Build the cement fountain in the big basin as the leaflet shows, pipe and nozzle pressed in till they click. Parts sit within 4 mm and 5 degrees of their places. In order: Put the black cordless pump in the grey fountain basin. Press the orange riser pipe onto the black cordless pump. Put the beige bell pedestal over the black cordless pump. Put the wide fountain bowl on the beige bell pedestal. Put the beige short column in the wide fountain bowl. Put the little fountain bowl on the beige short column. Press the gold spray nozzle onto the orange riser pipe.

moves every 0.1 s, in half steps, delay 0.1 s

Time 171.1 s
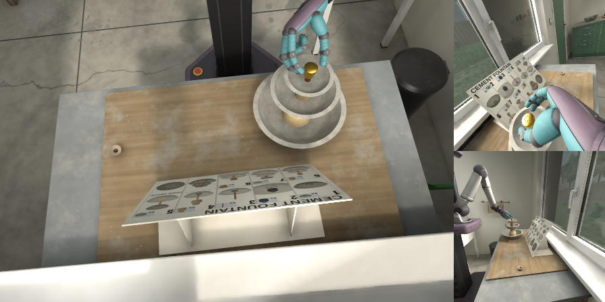C570 R535650353525560424405500469035t515522624i523572625m506572625r490541566l478539559e495552411

R500480498534502513500t500504500m500496500
R501490496541502514500i500496500m500496500
R501494496541500516500t500504500i500495500m500496500
R499496496541500516500t500504500m500496500
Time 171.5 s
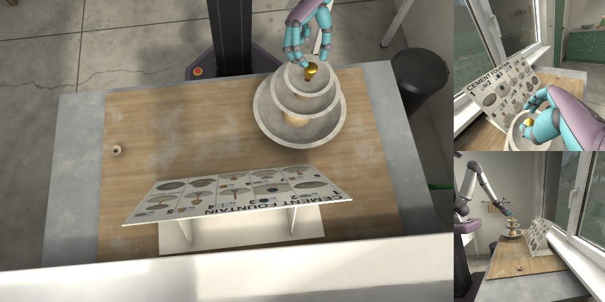C570 R535647353519576438405499470027t515526624i523568625m506568625r490541566l479539559e491550415

R499498496541500516500t500504500i500495500m500496500
R499498496543500515500t500504500i500495500m500496500
R499498496543502515500t500504500i500495500m500496500
R499498496541502516500t500504500i500495500m500496500e497524456
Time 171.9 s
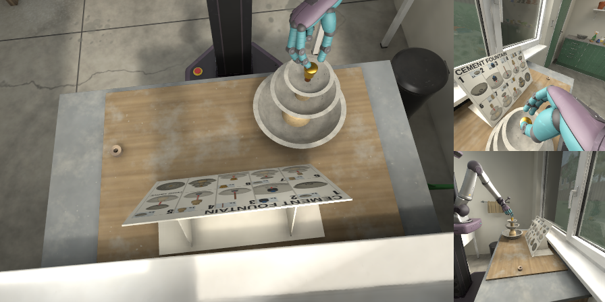C570 R535648353510591460405497470017t515531624i523562625m506563625r490541566l479539559e490552411

R501498496541500516500t500504500i500495500m500496500
R501500494541500516500t500504500i500495500m500496500
R501500496539500514500t500504500i500495500m500496500
R500500498532502513500t500504500i500495500m500496500
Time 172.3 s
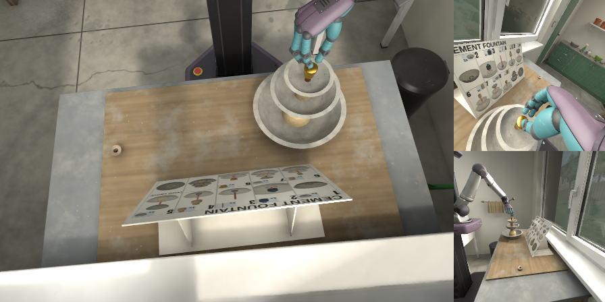C570 R535648352500599485405495469007t515535624i523556626m506558625r490541566l479539559e491557402

R498504500524502508500t500505500i500495500m500496500
R498510500t500505500m500496500
R498518500t499505500m500496500
R498520500t500502499i500498499m500499500
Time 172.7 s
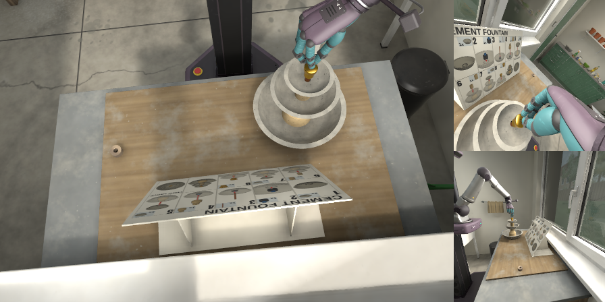C570 R535649352495600499405495469000t515540625i524551626m506554625r490541566l479539559e492560398

R498522502t501509497i499495498m500496498r500500499l500500499
R498520502t502516493i498491496m500493496r500500497l501500497
R496524503t502521491i497489495m499491495
R494528503r500500497
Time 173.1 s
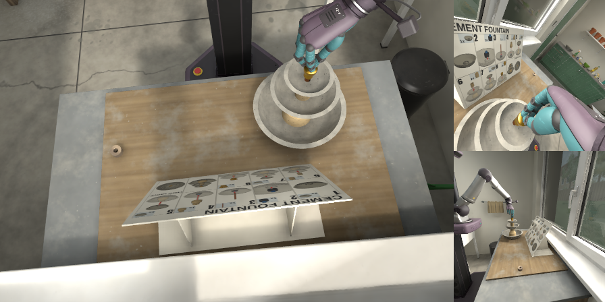C570 R536652352495600498405495469000t516544623i524551625m507551624r490541564l479539558e493561397

R494524503i496490496r500500497l501500498
Rl500500498
Rr500500497l500500498
Rr500500497l500500498
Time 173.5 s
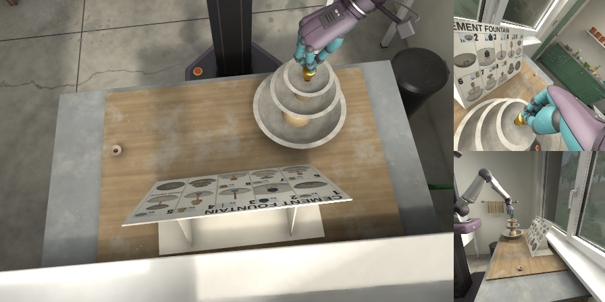C570 R536653352495600497405495469000t515545623i524550625m505550623r491540561l479539555e493561397

R494524503l500501498
Rr499501497l500501498
hold
hold
R494512503r500501499l500501499
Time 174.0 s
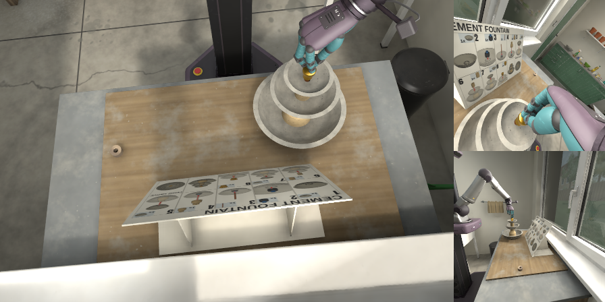C570 R536653352495600497405495469000t514545623i524550625m505550623r490541557l479540552e493562397

R492498503t503517493
R491476508502500500500t502511495i498494497m500496498r500500501l500500501
R488450514498500498500t501499499i500502499m501504500r500499506l501497503
R483428533489500494500t500483501i501513500m501513501r500499505l500499504
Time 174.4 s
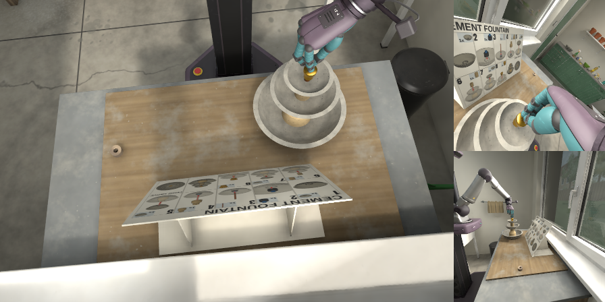C570 R535649353496600498405495469000t515545623i524551625m505551624r490541558l478540553e491559399

R476424552480500491500t500490501i501507500m501508501l500499504
R471428561476500490500t500481502i501515501m500517502r500500502l500500503
R469436562478500489500t500494501i500506500m500506501r500500502
R475452549483500493500t500484501i499517500m500516501r500500502l501500502
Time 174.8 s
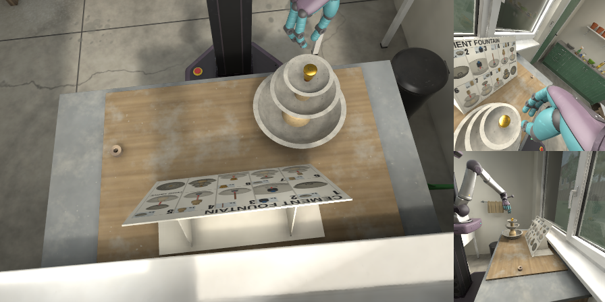C570 R531636362502599485405497470023t515528624i525565626m506567625r490541563l478539557e486548419

R483468535489500496500t500486500i499514500m500513500r500500502
R491484518r500500502l500500502
R495492507498500498500i500505500r500500502
Rl500500501
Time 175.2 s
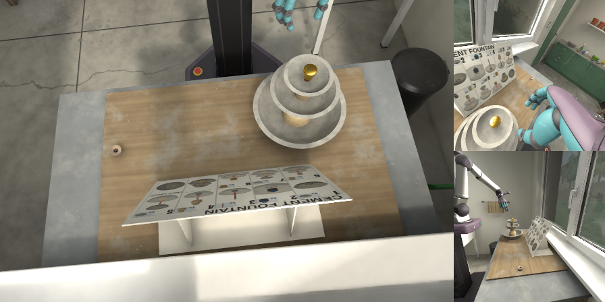C570 R529632366504598480405497470049t515515624i524578626m506579625r490541565l478539559e485545429

hold
hold
hold
hold
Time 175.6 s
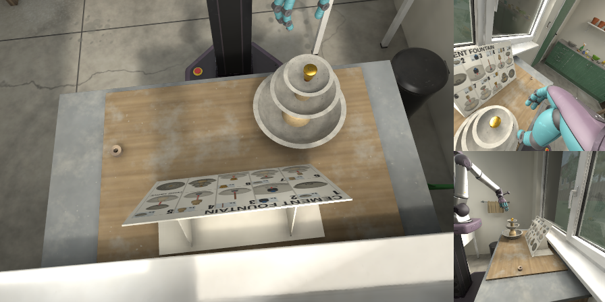C570 R529632366504598479405498470050t515514624i524579626m506579625r490541566l478539559e485544429

hold
hold
hold
hold
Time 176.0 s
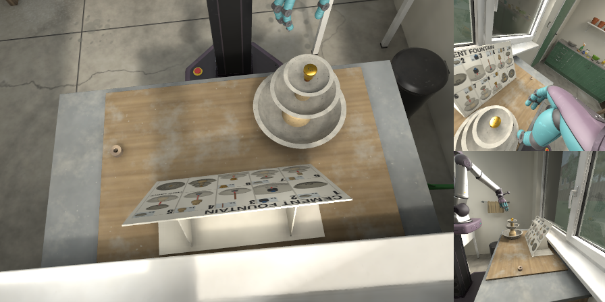C570 R529632366504598479405498470050t515514624i524579626m506579625r490541566l478539559e485544429

done
